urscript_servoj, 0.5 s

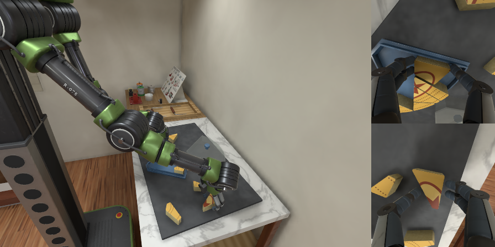R joints 25 37 36 32 -98 39, 603 -382 925, 12 5 -99, 35 -94 0, 48, tips 0 -33 145, 12 32 146, -12 31 146. L joints -39 10 79 -40 -89 -89, 471 -9 934, 0 0 -100, 63 78 0, 67, tips 0 42 145, 12 -42 146, -12 -43 146. Torso joints 822. Base. Camera 323 -819 1585, 28 82 -50, 95 -31 4
servoj([0.4285, 0.6409, 0.6253, 0.5602, -1.7101, 0.6861]) # right
rq_move(159) # right
set_thumb([0.000, -0.033, 0.145]) # right
set_index([0.012, 0.032, 0.146]) # right
set_middle([-0.012, 0.031, 0.146]) # right
servoj([-0.6884, 0.1785, 1.3745, -0.6966, -1.5589, -1.5482]) # left
rq_move(119) # left
set_thumb([0.000, 0.042, 0.145]) # left
set_index([0.012, -0.042, 0.146]) # left
set_middle([-0.012, -0.043, 0.146]) # left
set_torso([0.822])
set_base([0.000, 0.000, 0.0000])

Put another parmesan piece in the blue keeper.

servoj([0.4296, 0.6513, 0.5986, 0.5585, -1.6972, 0.6768]) # right
rq_move(176) # right
set_thumb([0.000, -0.029, 0.145]) # right
set_index([0.012, 0.027, 0.146]) # right
set_middle([-0.012, 0.027, 0.146]) # right
servoj([-0.6883, 0.1777, 1.3709, -0.6978, -1.5572, -1.5452]) # left
rq_move(121) # left
set_thumb([0.000, 0.043, 0.145]) # left
set_index([0.012, -0.043, 0.146]) # left
set_middle([-0.012, -0.044, 0.146]) # left
set_base([0.000, 0.000, -0.0004])
